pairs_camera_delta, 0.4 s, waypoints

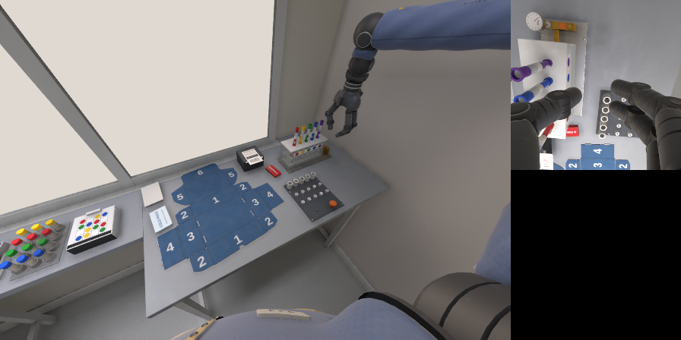R 370 -189 784, 1 69 72, 47 64 -61, 35, tips 0 -29 177, 15 28 178, -15 29 178. Base. Camera 668, 0 -71 -71

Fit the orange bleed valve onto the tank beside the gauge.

position x=-16 y=+151 z=-43 rotation rx=-0.7 ry=-3.3 rz=-2.6 grip=+1 thumb thumb_x=+0 thumb_y=-1 thumb_z=+0 index index_x=+0 index_y=+0 index_z=+0 middle middle_x=+0 middle_y=+0 middle_z=+0 | base forward=+0 left=+0 turn_left=+0.0
